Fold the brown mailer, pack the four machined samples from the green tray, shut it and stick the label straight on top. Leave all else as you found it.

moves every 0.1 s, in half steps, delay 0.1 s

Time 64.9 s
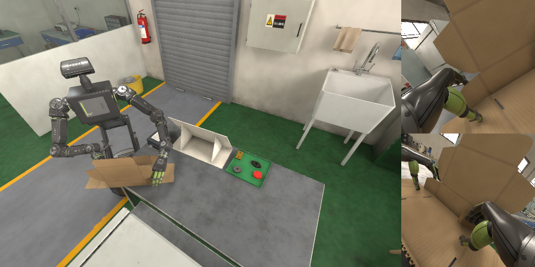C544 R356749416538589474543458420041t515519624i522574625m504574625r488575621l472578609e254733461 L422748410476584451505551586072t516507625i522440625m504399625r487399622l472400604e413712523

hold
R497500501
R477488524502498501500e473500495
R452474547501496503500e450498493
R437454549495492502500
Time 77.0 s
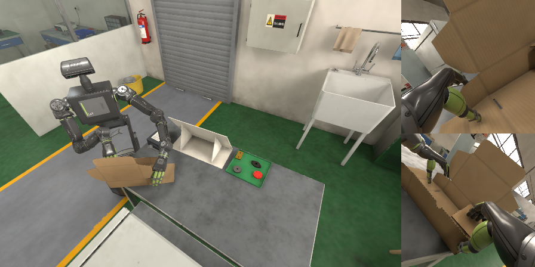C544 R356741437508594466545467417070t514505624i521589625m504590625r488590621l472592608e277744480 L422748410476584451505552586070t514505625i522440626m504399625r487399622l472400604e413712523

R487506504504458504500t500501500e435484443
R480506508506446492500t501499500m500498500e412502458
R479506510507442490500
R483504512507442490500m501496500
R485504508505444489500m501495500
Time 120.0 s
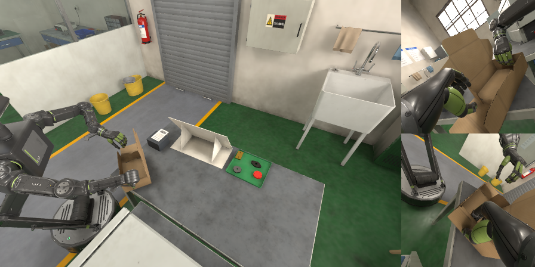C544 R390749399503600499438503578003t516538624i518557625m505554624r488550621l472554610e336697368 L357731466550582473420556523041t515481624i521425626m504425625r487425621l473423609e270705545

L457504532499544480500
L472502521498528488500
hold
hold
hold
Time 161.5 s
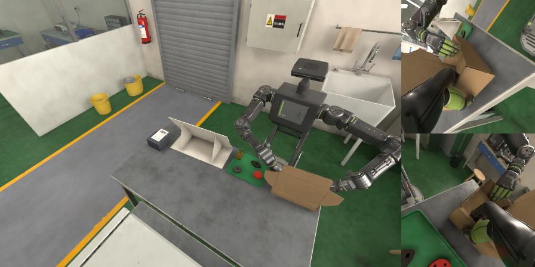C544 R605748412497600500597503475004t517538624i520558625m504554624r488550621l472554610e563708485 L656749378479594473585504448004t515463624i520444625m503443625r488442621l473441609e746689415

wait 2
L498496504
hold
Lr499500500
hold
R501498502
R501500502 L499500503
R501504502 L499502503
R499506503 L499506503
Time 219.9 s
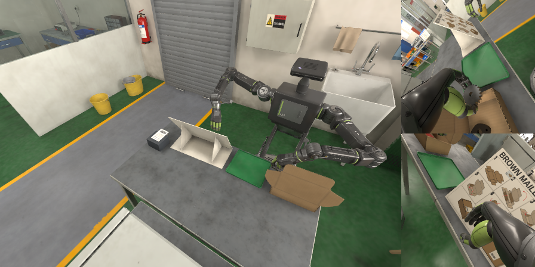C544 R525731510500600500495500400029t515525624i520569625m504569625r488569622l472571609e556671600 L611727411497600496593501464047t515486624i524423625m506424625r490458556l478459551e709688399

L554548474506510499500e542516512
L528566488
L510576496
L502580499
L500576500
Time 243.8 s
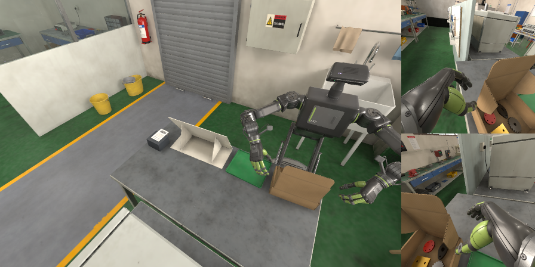C544 R581702397553579470454497411081t515497625i521593625m504593625r487594621l473594607e576700498 L661707361442575532555507583036t515479625i523428625m506428625r490460565l479461559e773698395

R527448467516500559500t500502500 L560526540458550502500
R527456467516500559500 L556526542458550502500
R530462468515500557500e525434435 L552528541457550500500
R541468464511500547500 L535532544460550502500
R554472458506500534500 L514540550460550503500
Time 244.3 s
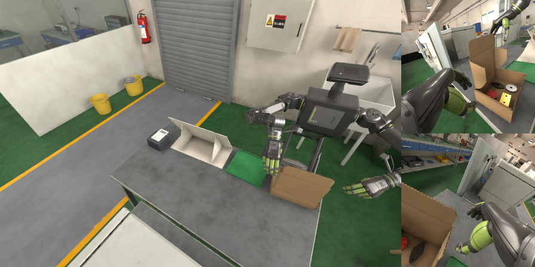C544 R586691388505599484458488410078t515500625i521593625m504593625r487594621l473594607e582684481 L677715371454585525584534542036t515479625i523428625m506427625r490460566l479461559e785703402

R570486454499500518500 L481552553459548506500
R580498454495500509500 L452562557461546510500e466542497
R585508454493498503500 L436568559463546511500
R580516458 L438562554465542510500
R552536474499500498500 L461538536476526505500
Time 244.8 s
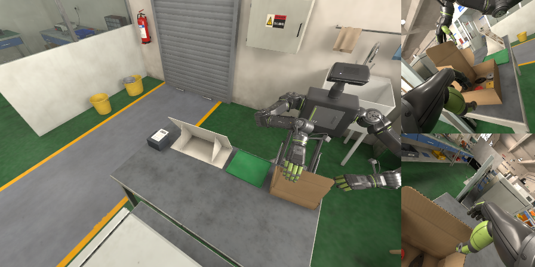C544 R604690376492598483460481410078t515500625i521593625m504593625r487594621l473594607e590681470 L670729384455588515589546494036t515479625i523428625m506427625r490460566l479461559e779712402

R523546493504500498500
R505532502 L500498504
R502510504
hold
hold
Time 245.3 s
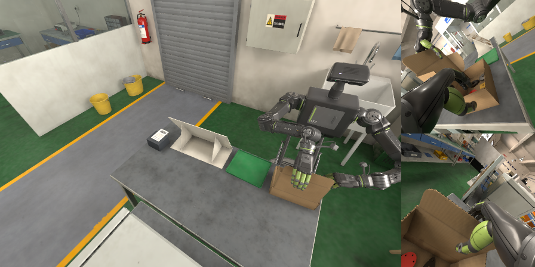C544 R611698373493598484460482410078t515500625i521593625m504593625r487594621l473594607e593685466 L665734388455588511586547479036t515479625i523428625m506427625r490460566l479461559e775716402

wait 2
R498498505 L499498503
R497496508 L497496503
hold
L499498503
hold
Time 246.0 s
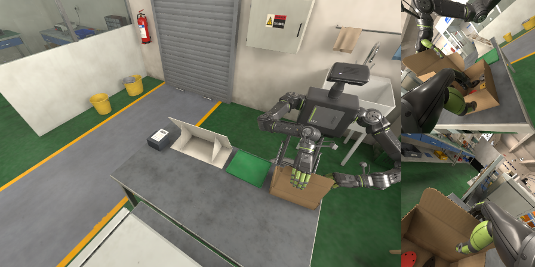C544 R611698373493598484460482410078t515500625i521593625m504593625r487594621l473594607e593685466 L664734388455588511586547479036t515479625i523428625m506427625r490460566l479461559e775716402

hold
R500470500496496502500t500509500i500488500m500489500r500489500l500490502 L491516510500498500500t500493500i500505500m500505500
R494446502494494502500t500511500i500487500m500488500r500488500l500488502 L483536516500496500500
R463450520498496501500t500510500i500487500m500488500r500488500l500488501 L480544519500496500500t500494500i500505500m500505500
R425474539504498498500t500509500i500495500m500495500r500495500e465490541 L481540517500496500500t500494500i500505500m500505500
R404488550506498498500t500503500i500497500m500496500r500496500e457498552 L486526512500496500500t500495500i500505500m500505500
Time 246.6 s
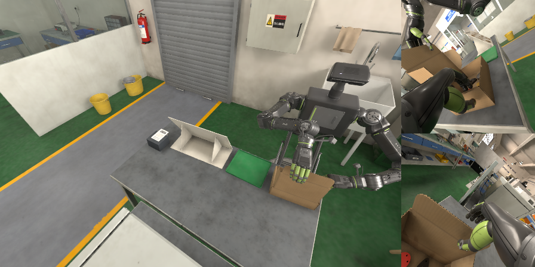C544 R606689375493598483463481409054t515511625i521580625m504581625r487581622l473580610e592682468 L661741391454588510586547481024t515472625i523433625m506432625r490460566l479461559e774719403

R401496554505500496500t500502500e458500554 Lt500495500i500505500m500505500
R411506552501502487500m500499500 Lt500499500i500505500m500505500
R425518548496504476500t500507499i500496500m500498500 Li500505500m500505500
R442534543492508460500t500503499i500499500m500499500 Lt500499499i500505500m500505500
R453534539484510446500t500501500 Li500506500m500505500
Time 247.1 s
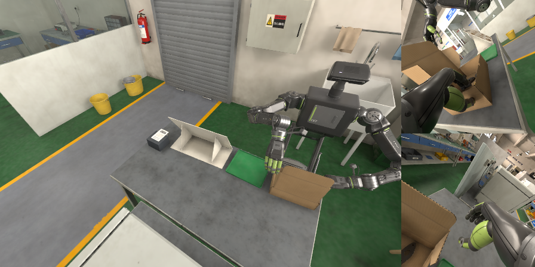C544 R582693390511598482458488410044t515518624i521576625m504577625r487578622l473580609e579687486 L660744392454588510587547482013t515469625i523442626m506441626r490460566l479461559e773720404

R461540536482512440500i500502500 Li500506500m500500499
R467546535481512439500 Li500506500
R479548528483510442500t500499500 Lt501494499i500502499m500504499
R492550518484510450500 Lt502486496i499505497m500508497r500500498l500499498
R519550499490506470500 Lt503479493i498508495m499511496r500500497l500500497
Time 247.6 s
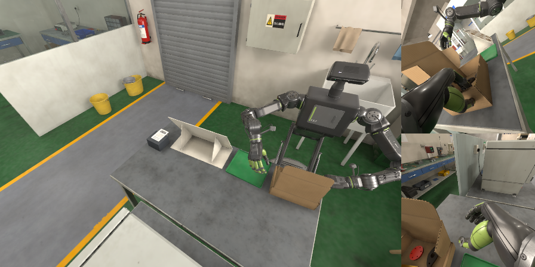C544 R577705396555575463445499416047t515516624i521578625m504577625r487578622l473580609e576703502 L660744392454588510587547482009t514469624i524447625m506443625r490460565l479461559e773720404

R544548482e505530502 Lt503478492m499510495l501500497
R558534478 Lt503479493i498507497m499510495r500500497l501500497
R557522485 Lt503480493r500500497
R550506490500500500500 Lt503481494m499511495l500500498
R545502488 Lr500500497l500500498
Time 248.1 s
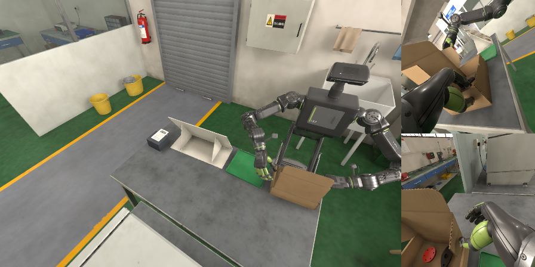C544 R588713392558572461444500417047t515516624i521578625m504577625r487578622l473580609e577708502 L660744392455589510587546482007t514467624i523447625m506443625r491460561l479461555e773721403

R542498481500496500500
R535498475500492500500
R521498483 Lr499499498l500499499
hold
Rt501500500
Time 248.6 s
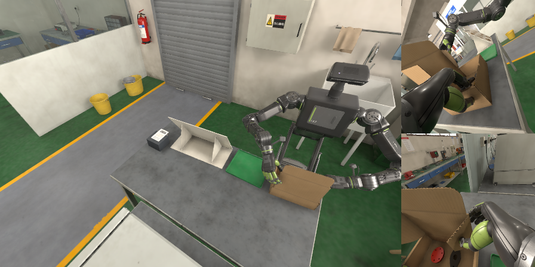C544 R596713387559572464447500415047t514516624i521578625m504577625r487578622l473580609e579709497 L660744392455589510587546482007t514467624i523447625m506443625r490459558l479460552e773721403

Lr500499499l500499499
hold
hold
R503498501 Lr500499499l500499499
hold
Rt502500500
R502498499
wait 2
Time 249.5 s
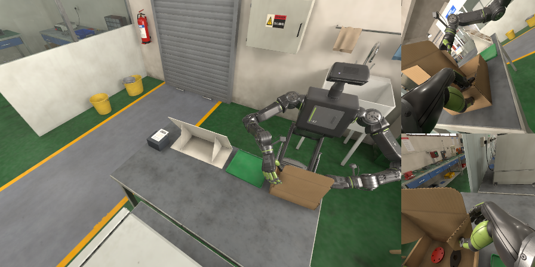C544 R596714387559572463447500415047t515516624i521578625m504577625r487578622l473580609e579710496 L660744392455589510587546482007t514467624i523447625m506443625r490458556l478458551e773721403

Lm500512494
R504498500t501500500i500496500m500495500r500495500l500496500
R506498500500498500500t500500501
R510498498500496500500t500500501i500495500m500495500r500495500l500496500
R509498496500494500500t501500500i500496500m500495500r500495500l500496500
R509500496500494500500t501500499i500496500m500495500r500495500l500495500
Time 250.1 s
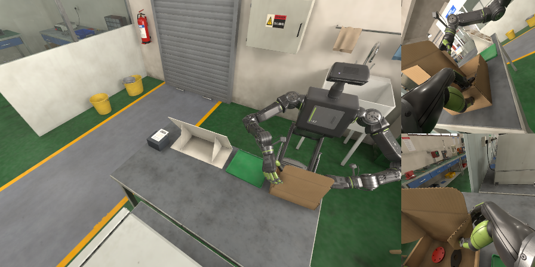C544 R597713387560572464449500414043t514515625i521574625m504572625r487574622l473576609e580710496 L660744392455589509587546482007t514467624i523447625m507443625r490458556l478458551e773721403

R507500497500496500500i500496500m500495500r500495500l500495500
R507500497500496500500i500496500m500495500r500495500l500495500
R507498497500496500500i500496500m500495500r500495500l500495500
R509498496500496500500i500496500m500495500r500495500l500495500
R509500496500496500500i500496500m500495500r500495500l500495500
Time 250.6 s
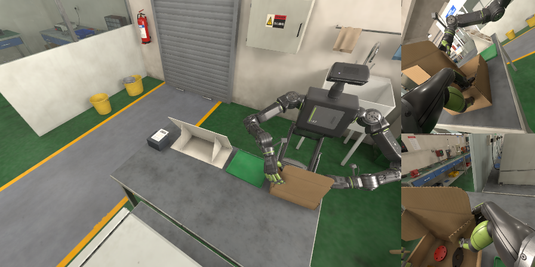C544 R599714386562572467453500412036t514515624i521567625m504565625r488566622l473568609e580710494 L660744392455589509587546482007t514467624i523447625m507443625r490458556l478458551e773721403

R507500497500496500500i500496500m500495500r500495500l500495500 Lt504480493i499506498
R507500497500496500500i500496500m500495500r500495500l500495500
R508498499498496501500i500496500m500495500r500495500l500495500
R504498500i500496500m500495500r500495500l500495500
R503498501500500500500i500495500m500500499r500495500l500495500
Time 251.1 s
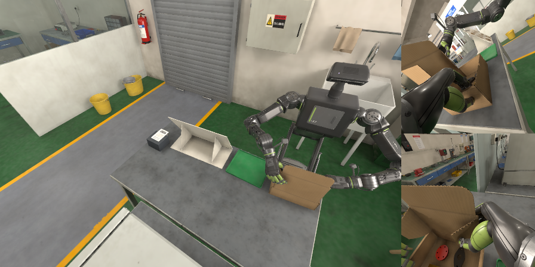C544 R601714384563572470457500410029t515515624i521560625m504557626r487557622l473560609e581710492 L660744392454589510587546482007t514467624i524447625m507443625r490458556l478458551e773721403

Ri500495500r500494500l500495500
Ri500495500r500499500l500496500
Ri500495500l500497500
Ri500495500 Lm499513493
Rt501518498i499494497m500498499r500497499
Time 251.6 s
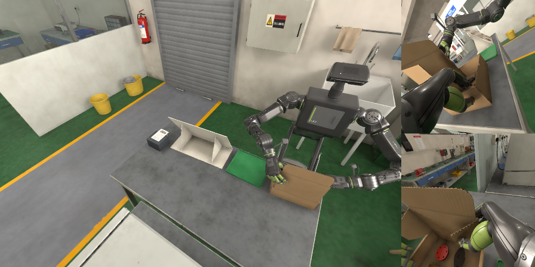C544 R601714384563572470457500410027t515514624i521554626m504557625r487555622l473553609e581710492 L660744392454589510587546482007t514467624i524447625m507443625r490458556l478458551e773721403

Rt503532494i499488494m500494498r501496498
Rt504540488i499484491m500492496r501495498
Rt502527491i499484492r501494497
Rt502524491i499478490m500492498r500496498l500496500
Ri500477490
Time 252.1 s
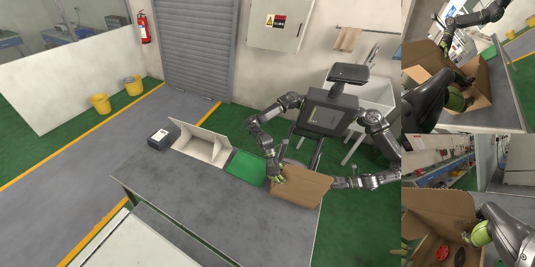C544 R601714384563572470457500410003t515533622i518551624m504552622r488551621l473553609e581710492 L660744392454589510587547482007t515467624i524447625m508443625r490458556l478458551e773721403

Rt503525490i499476489m501492498r501496498
Rt502521493i499481491m501494498r501497499
Rt501519494i498483492m501495499r500499500
hold
Ri498484492 Lt505481494
hold
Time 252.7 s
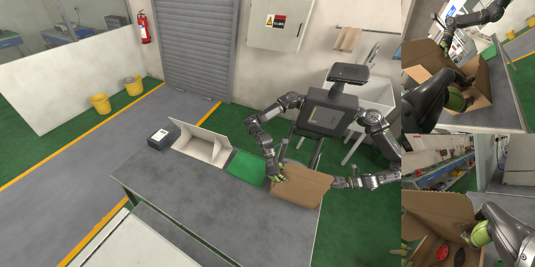C544 R601714384563572470456500410003t515530624i521547625m504549624r488550620l473549609e581710492 L660744392455589510587546482007t515467624i524447625m508443625r490458556l478458551e773720403

hold
Rt501521493i498486493m500496497r501499500
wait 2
Rt500511497i500492497m500498499r500499500
Rt501500500i501500500m500500501r499500500 Lt505480493i498506498m497514492
Rt500498500i501502500m500502500r499502500l500502500
R502498504t500496500i500507501m500504500r500504500l500505500
Rt500491500i500515500m500516500r500512500l500511500
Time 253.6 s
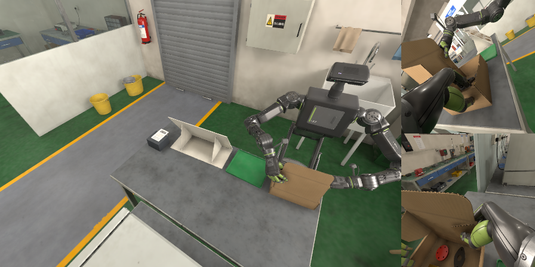C544 R601714384563572470456500410007t515527624i521548625m504550624r488551621l473550609e581710492 L660744392455589510587546482007t514467624i523447625m505443625r490458556l478458551e773720403

R501498502t500487500i500527499m500520501r500516501l499521500
Rt500488500i500525496r500513500l500515500
Rt500492500i500513499r500510500
Ri500501501r500506500l500506500
Rt501499500i500496502m500501500
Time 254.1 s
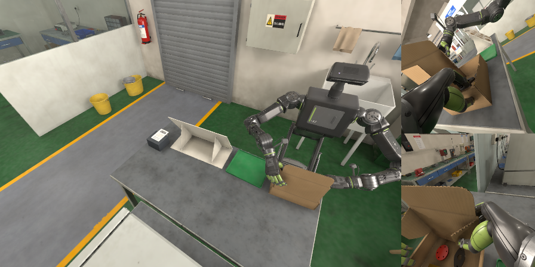C544 R601714385563572470456500410046t514512624i521575624m504570625r488569621l473569609e581710492 L660744392455589510587546482007t514467624i523447625m505443625r490458556l478458551e773721403

Rt501501500
Rt501503500
Rt501504500
Rt501505500
hold
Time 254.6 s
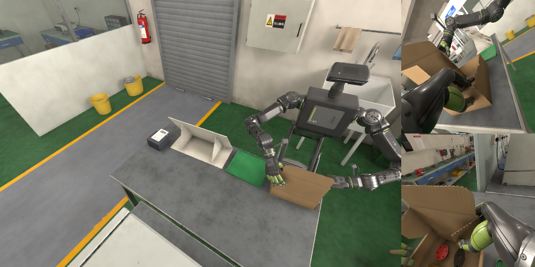C544 R601714385563572470456500410043t515513624i521571625m504571625r488571621l472574610e581710492 L660744392455589510587546482007t514467624i523447625m505443625r490458556l478458551e773721403

Rt501504500
Rt501504500
hold
hold
hold
